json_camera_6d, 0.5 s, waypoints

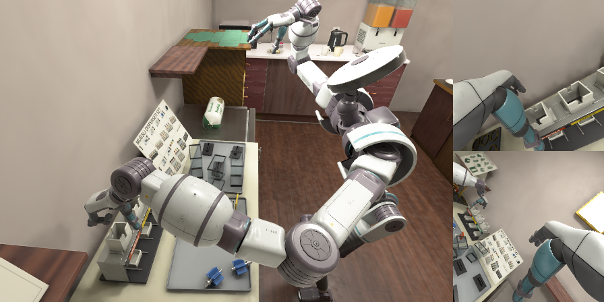R 168 -482 1164, -48 67 56, -81 -11 -57, 119, tips 21 -14 152, 30 130 154, 6 130 155. L -347 223 783, -2 80 60, 100 5 -2, 85, tips 21 13 152, 22 -130 153, 8 -55 94. Base. Camera 867, 1 -81 -59
{"right": {"position": [0.168, -0.482, 1.164], "rotation": [0.327, 0.732, -0.598, -0.811, -0.107, -0.575], "gripper": 0.119, "thumb": [0.021, -0.014, 0.152], "index": [0.030, 0.130, 0.154], "middle": [0.006, 0.130, 0.155]}, "left": {"position": [-0.347, 0.223, 0.783], "rotation": [0.049, -0.602, 0.797, 0.999, 0.048, -0.025], "gripper": 0.085, "thumb": [0.021, 0.013, 0.152], "index": [0.022, -0.130, 0.153], "middle": [0.008, -0.055, 0.094]}, "base": [0.000, 0.000, 0.000]}

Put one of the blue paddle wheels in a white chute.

{"right": {"position": [0.168, -0.482, 1.164], "rotation": [0.327, 0.732, -0.598, -0.811, -0.107, -0.575], "gripper": 0.119, "thumb": [0.021, -0.014, 0.152], "index": [0.030, 0.130, 0.154], "middle": [0.006, 0.130, 0.155]}, "left": {"position": [-0.254, 0.178, 0.821], "rotation": [-0.460, -0.540, 0.705, 0.888, -0.263, 0.378], "gripper": 0.073, "thumb": [0.022, 0.004, 0.153], "index": [0.021, -0.119, 0.155], "middle": [0.008, -0.055, 0.093]}, "base": [0.000, 0.000, 0.000]}
